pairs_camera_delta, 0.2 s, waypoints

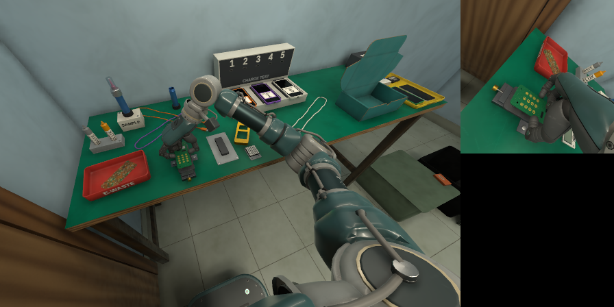R -153 7 550, -1 65 76, -93 27 -24, 23, tips 17 20 107, 16 73 108, 7 44 65, -10 42 57, -22 41 52. Camera 454, 0 -65 -76

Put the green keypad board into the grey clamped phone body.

position x=+0 y=+2 z=+3 rotation rx=-0.1 ry=-1.1 rz=-0.4 grip=-15 thumb thumb_x=+0 thumb_y=+4 thumb_z=-1 index index_x=+1 index_y=-4 index_z=-1 middle middle_x=+0 middle_y=+0 middle_z=+0 ring ring_x=+0 ring_y=-1 ring_z=+0 little little_x=+0 little_y=+0 little_z=+0
